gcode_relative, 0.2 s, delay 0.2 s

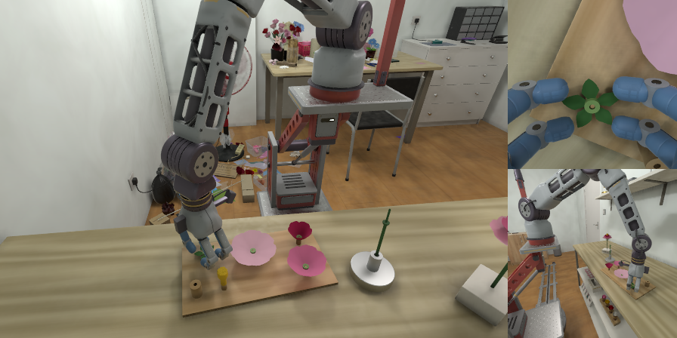R 621 -426 823, 1 1 -100, 81 59 1, 33, tips 18 -25 130, 18 24 130, -18 24 130, -18 -24 131. Base. Camera 1062 -362 1327, -84 9 -54, 12 99 -1

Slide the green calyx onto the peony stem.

G91 G1 X0.1 Y0.0 Z3.3 A0.0 B0.0 C0.0 S32.0
